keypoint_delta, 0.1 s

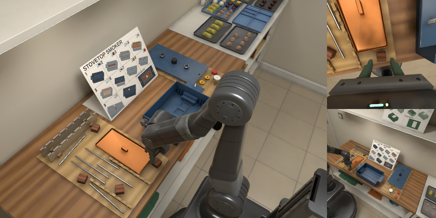R 41 961 580, 0 100 0, 65 0 76, 50. Base. Camera 1036, 5 75 66, 100 -7 0

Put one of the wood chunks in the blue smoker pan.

R499506500501501501501501501 B500500500
